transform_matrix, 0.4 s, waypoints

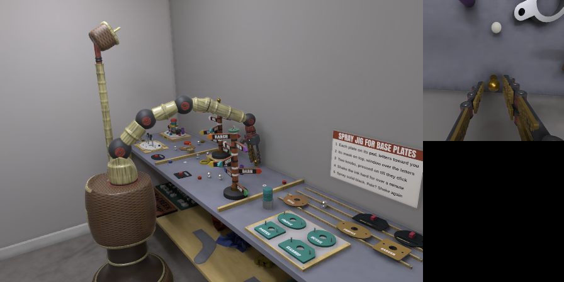R 862 7 45, 19 8 -98, -37 93 0, 41. Base. Camera 83 -1800 761, 25 93 -28, 96 -27 -5
matrix: -0.908 -0.374 0.191 0.862 -0.366 0.928 0.075 0.007 -0.205 -0.001 -0.979 0.045; gripper: 0.041
base: 0.000 0.000 0.000

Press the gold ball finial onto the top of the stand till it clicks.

matrix: -0.907 -0.374 0.193 0.862 -0.366 0.928 0.075 0.008 -0.207 -0.002 -0.978 0.042; gripper: 0.013
